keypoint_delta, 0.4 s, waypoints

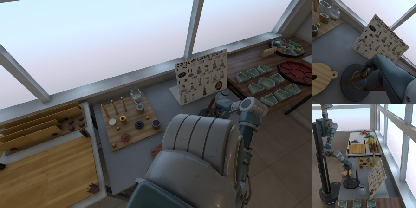R 333 636 406, 0 100 0, -32 0 95, 4, tips 7 31 125, 23 55 126, 7 45 70, -10 42 62, -22 40 56. Base. Head -61 53. Camera 804, 0 80 60, 100 0 0

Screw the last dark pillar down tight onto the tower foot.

R500500500499500503501500495t513516494i495488494m500500499l500500500 B500500500 E501500
